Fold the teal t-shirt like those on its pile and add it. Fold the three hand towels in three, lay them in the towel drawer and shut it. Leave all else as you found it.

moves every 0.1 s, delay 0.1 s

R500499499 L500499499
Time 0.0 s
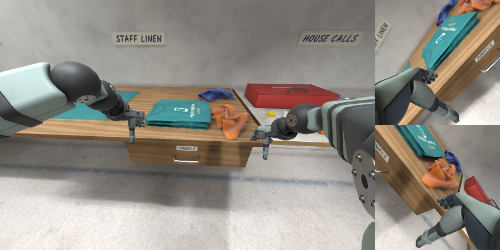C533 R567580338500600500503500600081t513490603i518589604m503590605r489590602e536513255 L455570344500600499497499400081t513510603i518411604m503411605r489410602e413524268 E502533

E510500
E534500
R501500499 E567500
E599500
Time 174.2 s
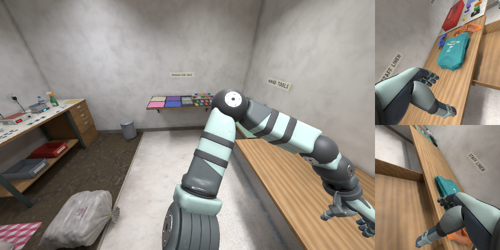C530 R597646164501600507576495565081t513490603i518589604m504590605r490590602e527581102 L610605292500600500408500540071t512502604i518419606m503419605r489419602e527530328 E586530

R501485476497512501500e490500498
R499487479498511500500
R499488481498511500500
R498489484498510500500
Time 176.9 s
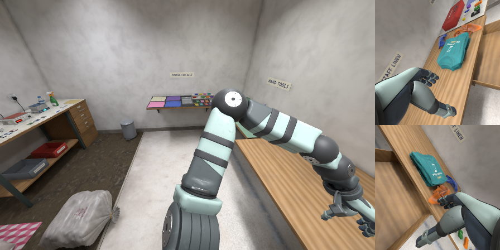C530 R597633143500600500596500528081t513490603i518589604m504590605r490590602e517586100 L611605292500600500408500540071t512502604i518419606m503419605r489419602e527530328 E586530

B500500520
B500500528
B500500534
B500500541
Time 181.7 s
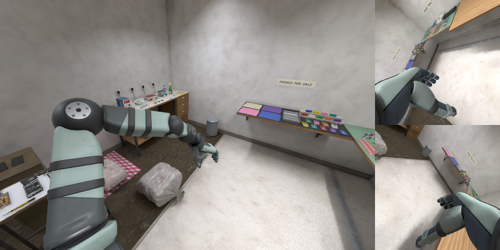C529 R622633267500600500524500597081t513490603i518589604m504590605r490590602e618586176 L499605354500600500419500441071t512502604i518419606m503419605r489419602e426531299 E526529

E354497
E374498
E400498
E431499
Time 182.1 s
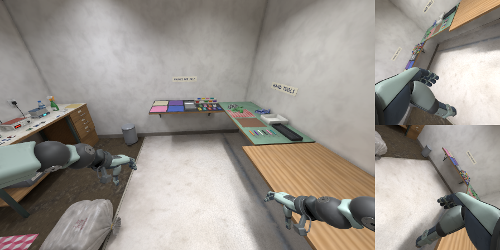C528 R582633324500600500469500595081t513490603i518589604m504590605r490590602e627586246 L432605333500600500463500407071t512502604i518419606m503419605r489419602e399531248 E494528

E461499
hold
hold
hold
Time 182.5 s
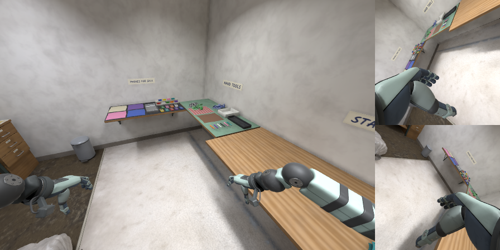C528 R556633341500600500447500585081t513490603i518589604m504590605r490590602e618586276 L408606314500600500486500401071t512502604i518419606m503419605r489419602e396531223 E480528

hold
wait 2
B498500501
B488500501
B472500500
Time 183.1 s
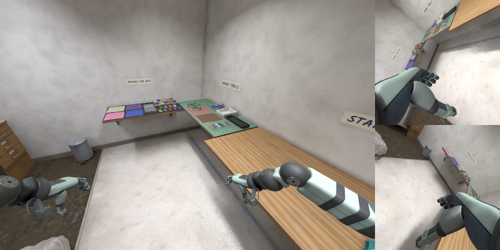C528 R555634341500600500447500585081t513490603i518589604m504590605r490590602e618586275 L408606313500600500486500401071t512502604i518419606m503419605r489419602e397531221 E480528

B460500500
B457500500
B464500500
B479500500
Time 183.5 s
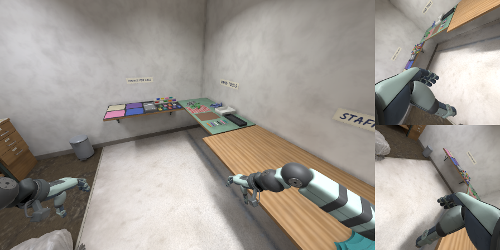C528 R555633341500600501447499585081t513490603i518589604m504590605r490590602e618587275 L408605313500600501486501401071t512502604i518419606m503419605r489419602e397531222 E480528

B495500498
B502500493
B502500487
B501500480
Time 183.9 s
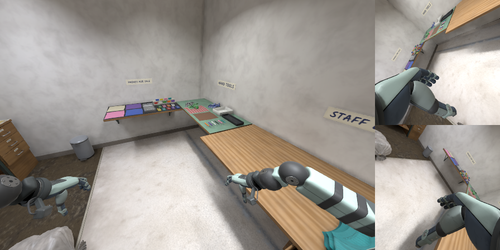C528 R555634342500600500447500585081t513490603i518589604m504590605r490590602e618586277 L407606314500600500486500401071t512502604i518419606m503419605r489419602e396531224 E480528

B500500472
B499500465
B499500460
B500500454
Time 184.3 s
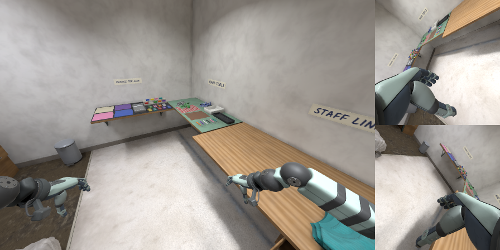C528 R555633341500600500447499585081t513490603i518589604m504590605r490590602e619586275 L408605313500600501486501401071t512502604i518419606m503419605r489419602e396531225 E480528

B500500448
B500500443
B500500438
B500500433
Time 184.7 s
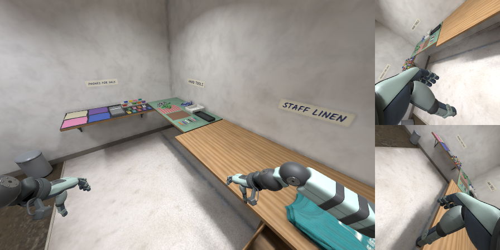C528 R556634341500600500447500585081t513490603i518589604m504590605r490590602e618586276 L408606313500600500486500401071t512502604i518419606m503419605r489419602e397531222 E480528

B500500430
B500500425
B500500422
B500500419
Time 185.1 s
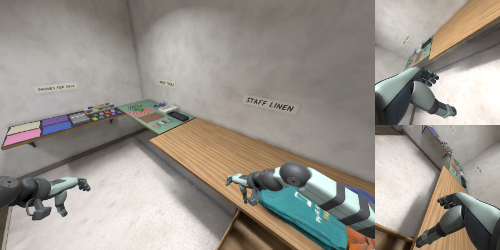C528 R555633341500600500447500585081t513490603i518589604m504590605r490590602e618586276 L408606313500600500486500401071t512502604i518419606m503419605r489419602e396531223 E480528

B500500419
B500500417
B500500415
B500500414
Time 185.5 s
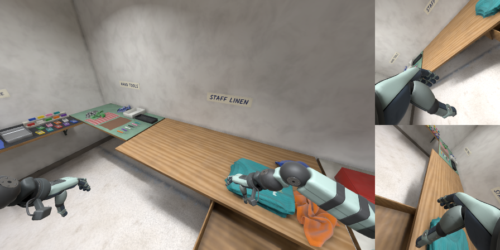C528 R555633341500600500447500585081t513490603i518589604m504590605r490590602e618586276 L408606313500600500486500401071t512502604i518419606m503419605r489419602e397531223 E480528

B500500414
B500500415
B500500416
B500500418
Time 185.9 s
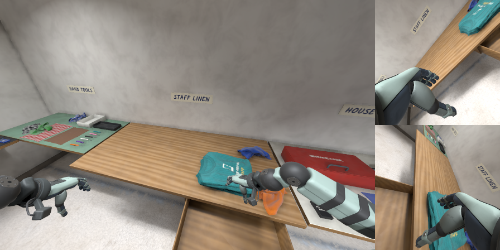C528 R555633341500600500447500585081t513490603i518589604m504590605r490590602e618586276 L408606313500600500486500401071t512502604i518419606m503419605r489419602e397531223 E480528

B500500422
B500500425
B500500427
B500500432
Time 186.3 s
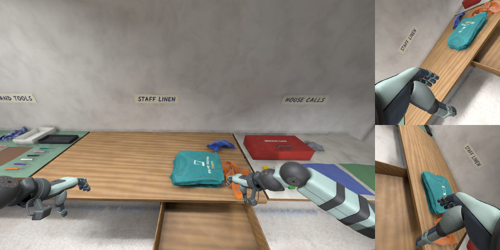C528 R555633341500600500447500585081t513490603i518589604m504590605r490590602e618586276 L408606313500600500486500401071t512502604i518419606m503419605r489419602e396531223 E480528

B500500436
B500500440
B500500445
B500500451
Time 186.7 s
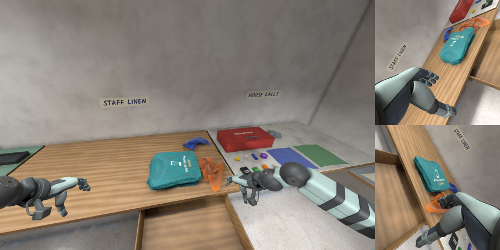C528 R555633341500600500447500585081t513490603i518589604m504590605r490590602e618586276 L408606313500600500486500401071t512502604i518419606m503419605r489419602e396531223 E480528

B500500458
B500500464
B500500470
B500500476
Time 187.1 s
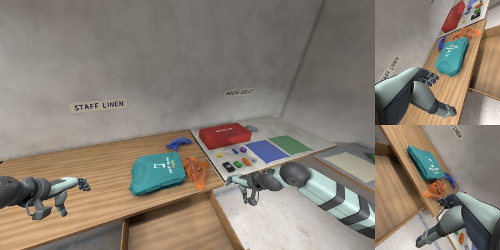C528 R555633341500600500447500585081t513490603i518589604m504590605r490590602e618586275 L408606313500600500486500401071t512502604i518419606m503419605r489419602e396531224 E480528

B500500483
B500500490
hold
hold
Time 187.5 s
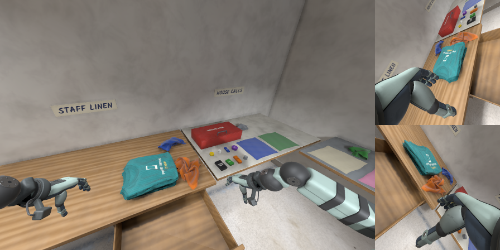C528 R555633341500600500447500585081t513490603i518589604m504590605r490590602e618586276 L408606313500600500486500401071t512502604i518419606m503419605r489419602e396531223 E480528

hold
E503512
E510537
E516563
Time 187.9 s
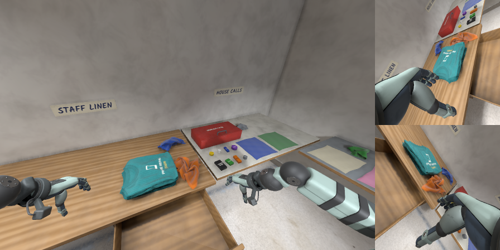C529 R556633341500600500447500585081t513490603i518589604m504590605r490590602e618586276 L408605314500600500486500401071t512502604i518419606m503419605r489419602e397531224 E480529

E519576
E516566
hold
hold
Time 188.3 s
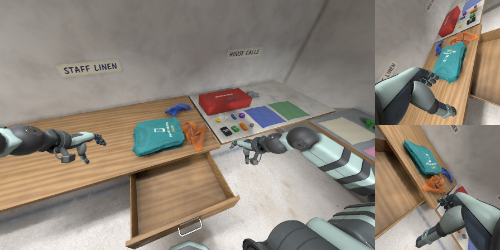C544 R564627339500600500453500588081t513490603i518589604m504590605r490590602e621580270 L414599322500600500479500402071t512502604i518419606m503419605r489419602e396525233 E484544

hold
hold
hold
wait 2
B503498501
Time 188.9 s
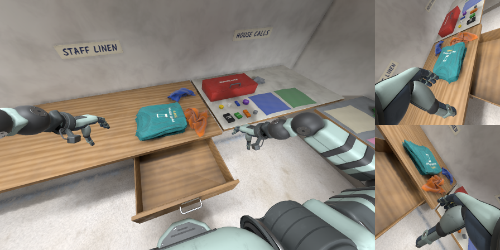C548 R565626339500600500455500589081t513490603i518589604m504590605r490590602e622578269 L416598325500600500478500403071t512502604i518419606m503419605r489419602e397523236 E485548

B512492506
B524484512
B530481515
B525484513
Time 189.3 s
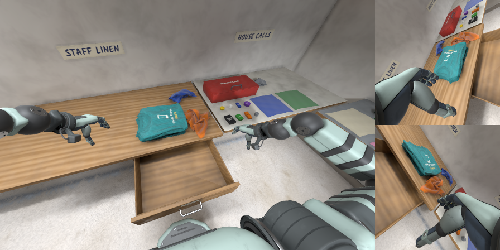C548 R566625340500600501455499589081t513490603i518589604m504590605r490590602e623578272 L416598326501600501478501403071t512502604i518419606m503419605r489419602e397524239 E485548

B512492506
hold
hold
hold
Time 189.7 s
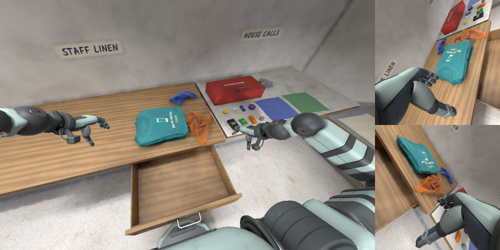C549 R565627337500600499455501589081t513490603i518589604m504590605r490590602e621578265 L415598323500600499478499403071t512502604i518419606m503419605r489419602e395523231 E485548

hold
hold
hold
hold
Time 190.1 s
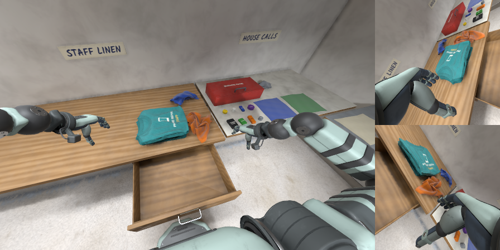C548 R565626339500600500455500589081t513490603i518589604m504590605r490590602e622578269 L416598325500600500478500403071t512502604i518419606m503419605r489419602e397523236 E485548

hold
hold
R491505505500495500500t500502500i500498500m500498500r500498500 L497507493
R483514514500490500500t500504501i500495501r500495500 L495516491
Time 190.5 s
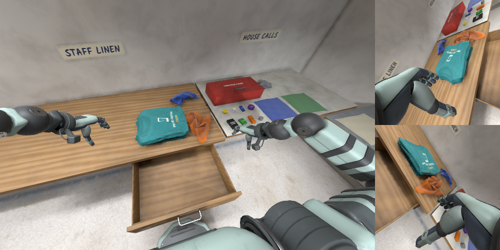C548 R565625339500600500455500589081t513490603i518589604m504590605r490590602e622579269 L416598325500600500478500403071t512502604i518419606m503419605r489419602e397523236 E485548

R480517517500487500500t500516504i500489503m500493501 L493520490
R480516516500487500500t500504501i500497501m500498501r500499500 L493519488
R480515515500487500500r500498500 L494517486
R480515514501487500500t500501500i500500499m499500500r500495500 L494517485
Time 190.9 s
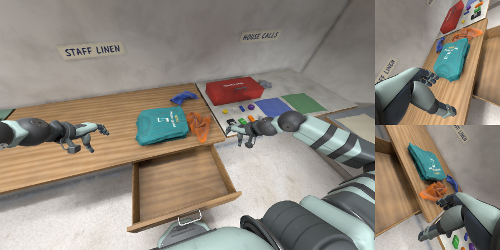C548 R558632345500600499440501580072t512499606i518581606m504585606r490586602e619570277 L414605320500600500478500403071t512502604i518419606m503419605r489419602e393526233 E485548

R481515514501488501500t500497499i500501499m500500499r500499500 L494518486
R481515515500488501500t500501499i500498499m500497499r500498500 L494518487
R481515516500488500500i500497500m500496500r500496500 L495518487
R481516516501487500500i500495500m500495500 L494518487
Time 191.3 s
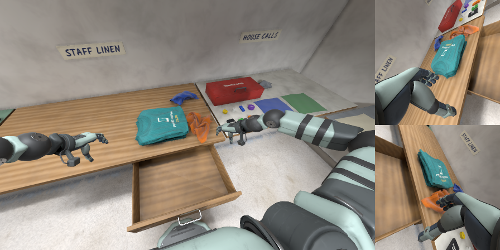C548 R549639353500600500426500567074t513497605i518582605m503585605r490583602e611563290 L411613315500600500478500403071t512502604i518419606m503419605r489419602e390530231 E485548

R481515515501487500500t500502500m500495500r500496500 L494518487
R481515514500488500500t500504500i500496500m500495500r500495500 L494517487
R481515515500488501500t500505500i500497500m500495500 L495517486
R482515515500488501500m500495500r500497500 L495516487
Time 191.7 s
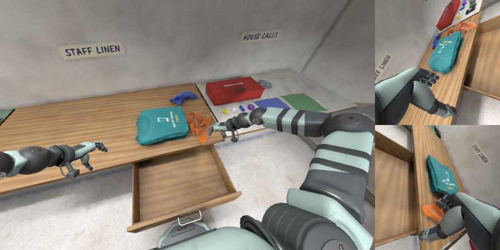C548 R541646360500600500415500552065t513500605i518576605m503579605r490578602e601562301 L409621310500600500478500403071t512502604i518419606m503419605r489419602e386535228 E485548

R485516514501490500500t500504500i500497500m500498500 L497510492
R488516512501493500500t500511500i500492500m500497500r500499500
R490517512500495500500t499500500i500499500m500499500
R491517512500495500500t500499500m500499500
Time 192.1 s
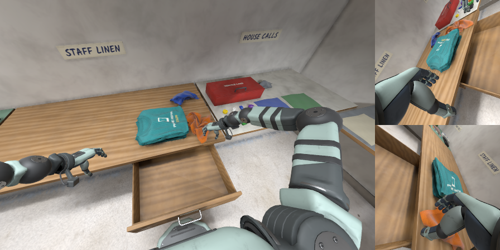C548 R535653366500600500408500539054t513506605i518572605m503574605r490575602e591565310 L408626307501600500478500403071t512502604i518419606m503419605r489419602e385538226 E485548

R491516512500494500500
R490516512500494500500r500499500 L500500498
R490516512501495500500
R491516511501495500500
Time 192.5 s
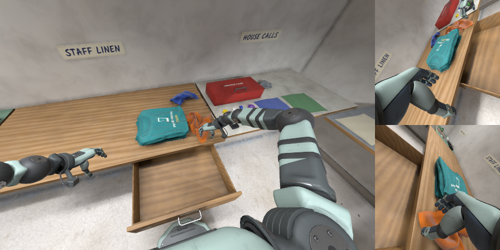C548 R530661372500600500405500531055t512506605i518573605m503573605r490574602e581571315 L407626306500600500478500403071t512502604i518419606m503419605r489419602e384538226 E485548

R494513507
R498510502500499500500 L501499499
R500509500
R500509500
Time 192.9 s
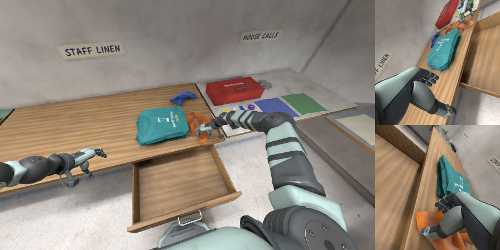C548 R527667375500600500403500526055t513506605i518573605m503573605r490574602e575577317 L408626306500600500478500403071t512502604i518419606m503419605r489419602e384538225 E485548

R500509500
R500508500
R500505500
hold
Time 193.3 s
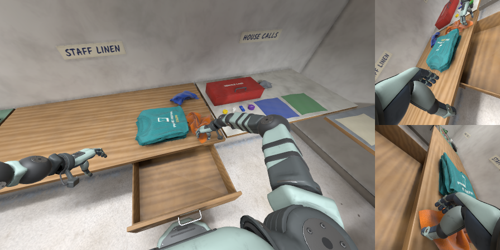C548 R527671376500600500403500526055t513506605i518573605m503573605r490574602e572581318 L408626306500600500478500403071t512502604i518419606m503419605r489419602e384538226 E485548

hold
hold
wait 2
R502499500
hold
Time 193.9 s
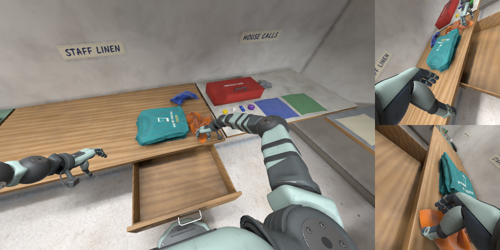C548 R527671376500600500403500526055t513506605i518573605m503573605r490574602e572581318 L408626306500600500478500403071t512502604i518419606m503419605r489419602e384538226 E485548

hold
hold
R500503499
R499507499
R499508500
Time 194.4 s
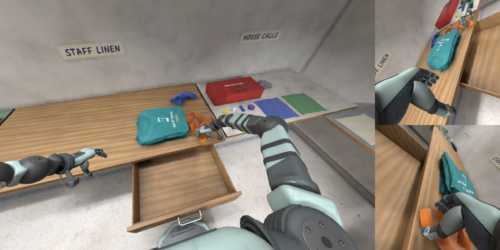C548 R527673376500600500403500526055t513506605i518573605m503573605r490574602e572582318 L408626306500600500478500403071t512502604i518419606m503419605r489419602e384538226 E485548

R499508500
R499508500
R499507500
R500504499
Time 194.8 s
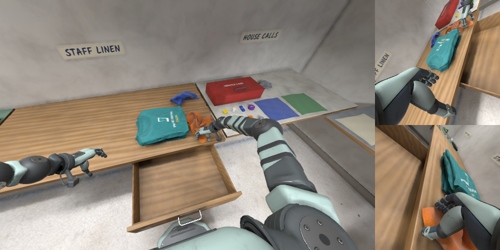C548 R527677377500600500403500526055t513506605i518573605m503573605r490574602e569586318 L408626306500600500478500403071t512502604i518419606m503419605r489419602e384538226 E485548

R500501499
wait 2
Rt500501500i500498500m500498500r500498500
Ri500499500m500499500r500496500
Rt500508500i500495500m500498500r500494500
R501499499t500501500i500499500r500499500
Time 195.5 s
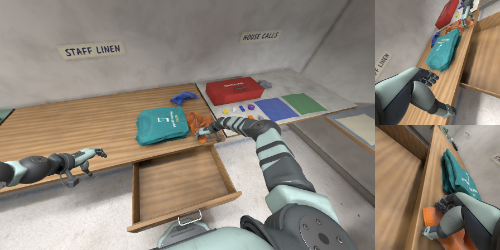C548 R527677377500600500403500526053t513506605i518572605m503572605r490571602e569586318 L408626306500600500478500403071t512502604i518419606m503419605r489419602e384538226 E485548

Rt500502500i500498500r500499500
Rt500508499i500495500m500496500r500497500
Rt501515498i500491499m500494499r500495500
Rt502523495i500486498m500491499r500495500
Rt501518496i500488498m500491499r500493500
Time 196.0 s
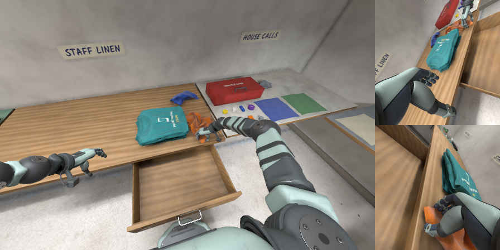C548 R527677377500600500403500526038t513516604i518565605m503568605r490567602e569586318 L408626306500600500478500403071t512502604i518419606m503419605r489419602e384538226 E485548

Rt500509498m500493500r500492500
Rt500500501i500497500r500493500
Rt500495502i500501501r500498500
Rt499490503i500505502m500501501r500502500
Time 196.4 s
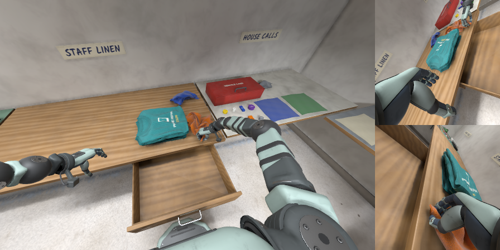C548 R527677377500600500404500526013t514532601i518554603m503559604r490558602e569586318 L408626306500600500478500403071t512502604i518419606m503419605r489419602e384538226 E485548

Rt499487503i500508502m500503501r500505500
Ri500506501
hold
Rt500497500m500502501
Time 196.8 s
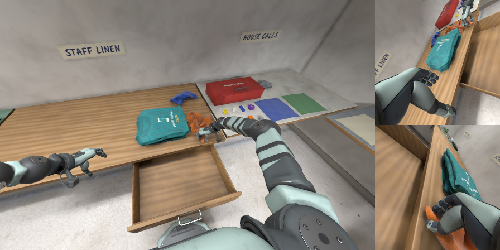C548 R527677377500600500403500526029t513519605i518561606m503561605r490561602e569586318 L408626306500600500478500403071t512502604i518419606m503419605r489419602e384538226 E485548

hold
Rt500502500i500498500m500499500r500498500
Rt500505500r500495500
Rt501510498i500495499m500498499r500494500
Rt501514497i500493498m500496499r500495500
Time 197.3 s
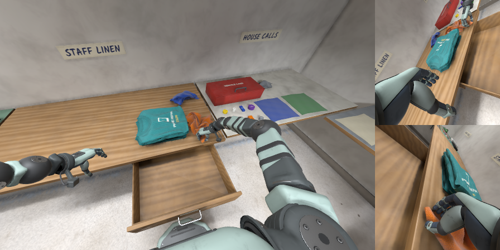C548 R527677377500600500403500526028t513520605i518560605m503561605r490559602e569586318 L408626306500600500478500403071t512502604i518419606m503419605r489419602e384538226 E485548

Rt501513496i500492498m500495499r500496500
Rt501516495i499491498m500494499
Rt501515494i499491497m500494498r500498500
Rt502515493i499490497m500493498r500497500
